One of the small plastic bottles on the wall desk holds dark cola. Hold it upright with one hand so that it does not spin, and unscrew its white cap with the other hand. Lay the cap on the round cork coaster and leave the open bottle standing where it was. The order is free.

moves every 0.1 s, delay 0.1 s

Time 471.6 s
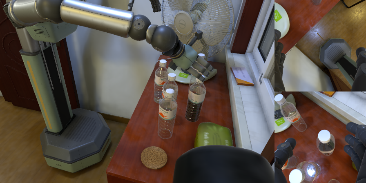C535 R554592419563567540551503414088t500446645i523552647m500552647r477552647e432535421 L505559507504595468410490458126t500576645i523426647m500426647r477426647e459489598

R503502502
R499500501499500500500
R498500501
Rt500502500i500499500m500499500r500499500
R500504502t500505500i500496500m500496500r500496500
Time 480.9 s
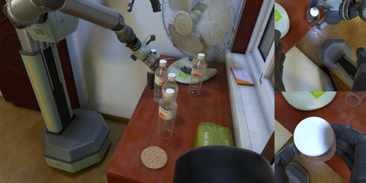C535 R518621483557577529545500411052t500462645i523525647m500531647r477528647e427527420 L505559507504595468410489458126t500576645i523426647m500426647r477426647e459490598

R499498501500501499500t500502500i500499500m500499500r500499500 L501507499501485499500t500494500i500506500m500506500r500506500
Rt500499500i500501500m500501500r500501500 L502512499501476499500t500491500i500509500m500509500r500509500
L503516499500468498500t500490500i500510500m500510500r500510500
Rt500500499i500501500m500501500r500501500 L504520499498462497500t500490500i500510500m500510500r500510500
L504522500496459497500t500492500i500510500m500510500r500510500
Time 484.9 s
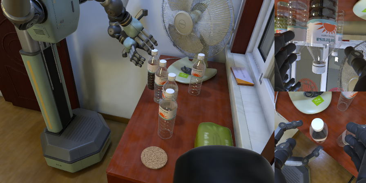C535 R508591478558577528544500410088t500446645i523552647m500552647r477552647e408512415 L511619491574544449557500582088t500554645i523448647m500448647r477448647e488536581

L512513491497500497500e498501486
L509511493498500497500e498502487
L507508496e498501489
L505505497499500499500
hold
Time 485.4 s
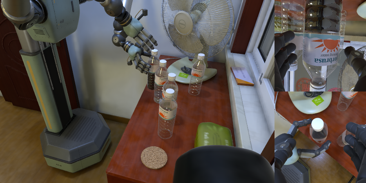C535 R508591478558577528544500410088t500446645i523552647m500552647r477552647e408512415 L517625487576539448556500583088t500554645i523448647m500448647r477448647e487537575

hold
hold
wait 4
L498498501
hold
hold
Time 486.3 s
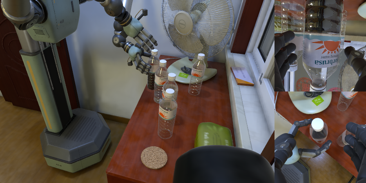C535 R508591478558577528544500410088t500446645i523552647m500552647r477552647e408512415 L516625487576539448556500583088t500554645i523448647m500448647r477448647e487537575

hold
R492500495506505500500t500504500i500496500m500496500r500497500 Lt500495500i500503500m500503500r500503500
R485501489512512500500t500507500i500493500m500493500r500493500e482521477 Lt500494500i500505500m500505500r500505500
R477501480519519501500t500510500i500490500m500490500r500490500e470534467
R472500476525523501500t500510500i500489500m500489500r500489500e458537467 Li500505500m500505500r500505500
R470500475530527503500t500508500i500489500m500489500r500488500 Li500505500m500505500r500505500
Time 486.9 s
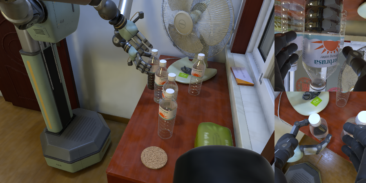C535 R501591471563571531524520405073t500453645i523544646m500544646r477544647e395524402 L516625487576539448556500583079t500549645i523453647m500453647r477453647e487537575

R471499477533529505500t500506500i500488500m500488500r500488500 Lt500498500i500505500m500505500r500505500
R475498481534527506500t500506500i500488500m500488500r500489500 Lt500497500i500505500m500505500r500505500
R478498484535527508500t500508500i500495500m500495500r500495500 Lt500497500i500505500m500505500r500505500
R482497487535526509500t500510500i500496500m500495500r500496500 Lt500496500i500505500m500505500r500505500
R485496489535525510500t500502500m500498500 Li500505500m500505500r500505500
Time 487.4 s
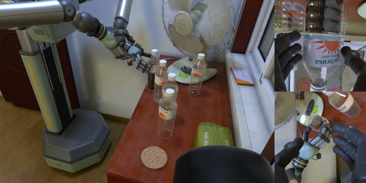C535 R487591459573559536472573437049t500463645i523530647m500530647r477530647e370543393 L516625487576539448556500583069t500547645i523460647m500460647r477460647e487536575

R488495492535525512500t500510498i500492499m500492499r500492499 Lt500496500i500505500m500505500r500505500
R491494495535524513500t500502500i500499500m500499500r500499500 Lt500496500i500505500m500505500r500505500
R494493498536524514500t500502500i500499500m500499500r500499500 Lt500496500i500505500m500505500r500505500
R497492501534523515500t500501500i500502500m500502500r500502500e498497501 Lt500495500i500505500m500500499r500505500
R501492504533523517500t500502500 Lt500500499i500505500m500499500r500501500
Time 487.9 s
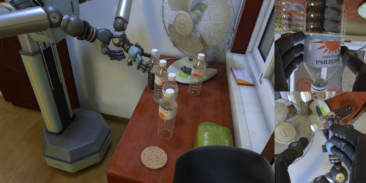C535 R482588455576553538439578513039t500469645i523526646m500526646r477526646e362549393 L516625487576539448556500583059t500542645i523467647m500465647r477466647e487536575

R504492506534524518500i500501500 Li500501500m500501500
R506493508532524519500 Lt500489499i500505499m500506500r500506499
R507493510530523519500 Lt500477496i500510498m500512498r500512498
R509493511528523519500 Lt500470493i500515497m500515497r500516497
R511494513527524521500e530475505 Lm500515497
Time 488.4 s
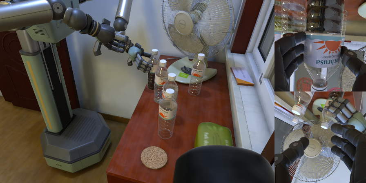C535 R485585459572558538439527574039t500471645i523527646m500527646r477527646e371541393 L516625487576539448556500583055t500539645i523469647m500467646r477468647e487536575

R513495515526525522500e534471508 L499501502t500471492i500517496m500517496r500518496
R515495515525525522500e536472511 L499502502i500517496
R517495517524527523500 L499504502m500517497
R519497518522529524500 L499505502m500516497
R520499519519529524500 L499505502
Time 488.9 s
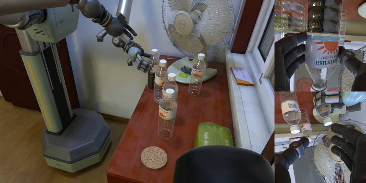C535 R493583467561571535483468593039t500471645i523527646m500527646r477527646e391526400 L516625486577538448556500583049t500536644i523471646m500469646r477471646e487536574

R521500519517530525500
R521502519514531525500e548477532
R521503518511530523500e546480535
R519504516508527520500e542486534
R517505515506526519500
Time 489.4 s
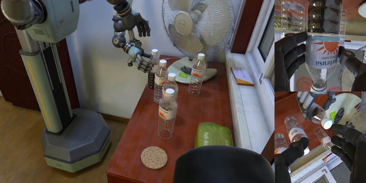C535 R504584476541587527551454573039t500471645i523527646m500527646r477527646e415515417 L517625486577538448556500583049t500536644i523471646m500470646r477471646e487537574

R515505514503524517500
R514506513501522515500
R513506511500520513500e529495536
R511506509499519512500e525495537
R510505508498517510500e524499536
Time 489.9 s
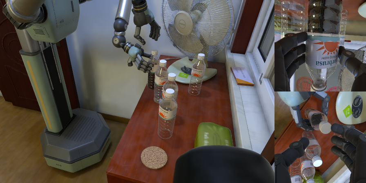C535 R512588483521596517587474541039t500471645i523527646m500527646r477527646e432512437 L517625486577538448556500583049t500536644i523471646m500470646r477471646e487537574

R509506508498516510500e523502536
R509507507498514509500e522502538
R509507506497514509500e519503539
R507505506497512507500e516502537
R505504505497510506500e512502534
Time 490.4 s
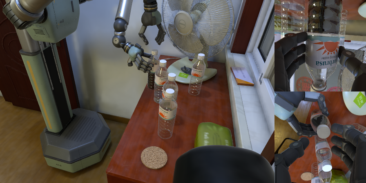C535 R517592486506599508599493515039t500471645i523527646m500527646r477527646e442512457 L517625486577538448556500583049t500536644i523471646m500470646r477471646e487537574

R504504503497508504500e511504529
R503503502497506503500
hold
R499500500500501500500
hold
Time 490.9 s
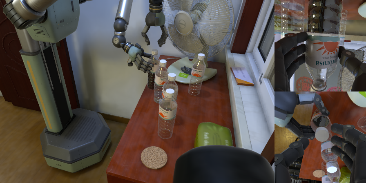C535 R518593488500600503600500504039t500471645i523527646m500527646r477527646e444514466 L517625487577538448556500583049t500536644i523471646m500470646r477471646e487537574

R499500500500500500500
hold
hold
R500503501
R501507501
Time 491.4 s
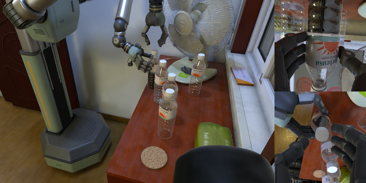C535 R518593488500600504600500504039t500471645i523527646m500527646r477527646e445514466 L517625487577538448556500583049t500536644i523471646m500470646r477471646e487537574

R501511501
R501515501
R501516501
R500514500
R499510500
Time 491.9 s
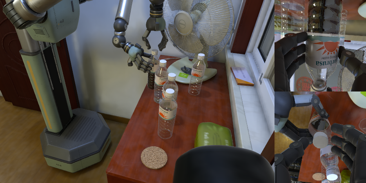C535 R519601488500600504600500504039t500471645i523527646m500527646r477527646e447518465 L517625487577538448556500583049t500536644i523471646m500470646r477471646e487537574

R500506500500500500500
hold
hold
hold
R498500499t500503500i500497500m500497500r500497500
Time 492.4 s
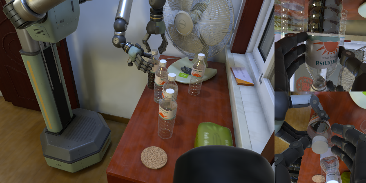C535 R520603488500600504600500504039t500471645i523527646m500527646r477527646e447519465 L517625487577538448556500583049t500536644i523471646m500470646r477471646e487537574

Rt500504500i500496500m500496500r500496500
Rt500504500i500496500m500496500r500496500
Rt500504500i500496500m500496500r500496500
Rt500504500i500496500m500496500r500496500
Rt500504500i500496500m500496500r500496500
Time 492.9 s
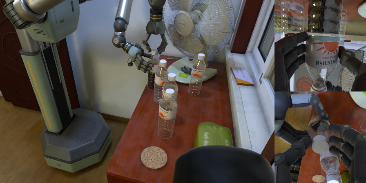C535 R519603488500600504600500504029t500475644i523522646m500522646r477522646e447519464 L517625487577538448556500583049t500536644i523471646m500470646r477471646e487537574

Rt500504500i500496500m500496500r500496500
Rt500504500i500496500m500496500r500496500
Rt500499500i500496500m500501500r500496500
Ri500496500r500496500
Ri500496500r500501500
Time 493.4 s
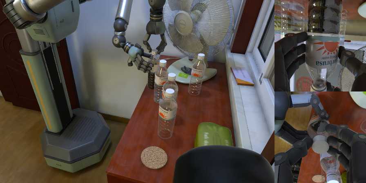C535 R519603488500600504600500504025t500477645i523516646m500521647r477518647e447519464 L517625487577538448556500583049t500536644i523471646m500470646r477471646e487537574

Ri500496500r500501500
Ri500496500
Ri500496500 Lt500474494m500516496
Ri500496500
Ri500496500
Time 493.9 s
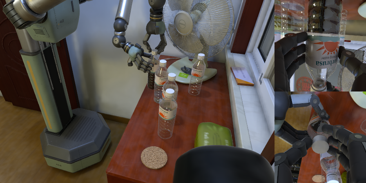C535 R519603488500600504600500504027t500477645i523511646m500521647r477518647e447519464 L517625487577538448556500583049t500536644i523471646m500470646r477471646e487537574

Ri500495500
Ri500495500
Rt500506498i500498499m500497499r500496499
Rt500519493i500493496m500490497r500489496
Rt500529487i500488493m500484495r500483494
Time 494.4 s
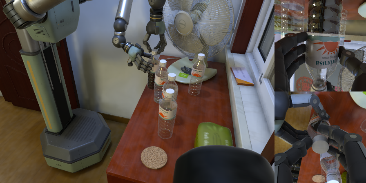C535 R519603488500600504600500504024t500478644i523505646m500520646r477517647e447519464 L517625487577538448556500583049t500536645i523471646m500470646r477471646e487537574

R499499500t500529485i500488493m500483494r500482493
R499499500500499500500t500523489i500494497m500484495r500484494
R499499499500495500500t500521490i500499500r500483494
R498499499500491501500t500524489i500500501m500482494r500481493
R498499499500486501500t500527486i500498499m500480493r500480492
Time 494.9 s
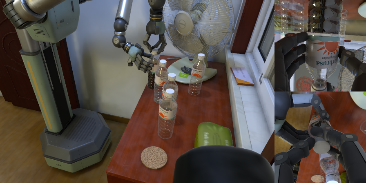C535 R519603488500600504600500509020t500482643i523494640m500520646r477517647e447519464 L517625487577538448556500583049t500537645i523472646m500470646r477471646e487537574

R498499500500483500500
R498499500500482500500t500526486
R497499499500481501500i500499500
R497499499500480501500e499494508
R498499500500480501500
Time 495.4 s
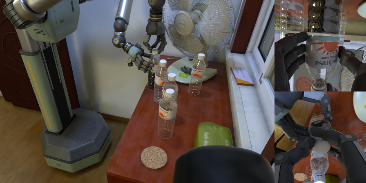C535 R519603488499600503592500539019t500483643i523492639m500520646r477517646e446516465 L517625486577538449555500583049t500536645i523471647m500470646r477471647e487538574

R497499500499480501500
R498499499499480501500
R498499499500481501500e503503504
R498499499500481501500
R498499498500481501500
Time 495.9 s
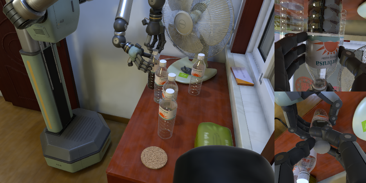C535 R518603488498600503573500569019t500483643i523492639m500520646r477517646e445515466 L517625487577538449556500583049t500536645i523471646m500470646r477471646e487537574

R497499499500481501500e504504505
R498499499499482501500
R499499499499483501500
R499499499499489501500
hold
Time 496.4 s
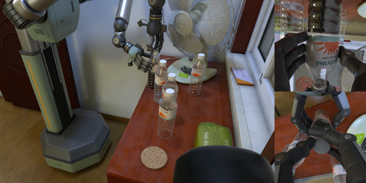C535 R517603487497600502546500589019t500483643i523492639m500520646r477517646e445514467 L517625487577538448556500583049t500537645i523472646m500470646r477471646e487537574

hold
R498499499500492501500e503505502
R498499499500482501500
R499499498499471501500e502503505
R498499497499462501500e503503506
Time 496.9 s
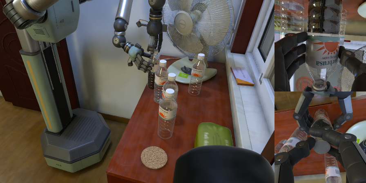C535 R517603486497600501528499596019t500483643i523492639m500520646r477517646e445515467 L517625487577538448556500583049t500537645i523472646m500470646r477471646e487537574

R499499497499458501500e503503506
R500499496499457501500e504503507
R500499497499456502500e503502508
R500499497498455501500t500525487m500480492r500479491e502501507
R501499498498456501500e502503506
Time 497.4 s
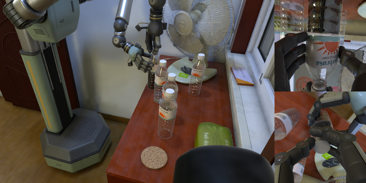C535 R518603485497600499450499587019t500483643i523492639m500520646r477517646e445515468 L517625487577538448556500583049t500537645i523472646m500470646r477471646e487537574

R501499498499457501500e502502505
R502499498499456501500e501501504
R502499498499456501500e501502503
R502499499499456500500e502502502
R502499500499457500500e502503501
